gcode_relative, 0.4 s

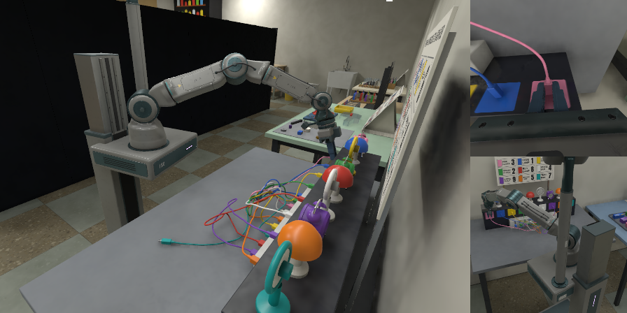R 787 214 140, 39 -9 -92, 20 98 -1, 12. Camera 729 -751 526, -32 85 -42, 93 37 4

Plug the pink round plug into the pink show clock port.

G91 G1 X-1.7 Y2.3 Z0.2 A0.1 B-0.1 C0.1 S26.0
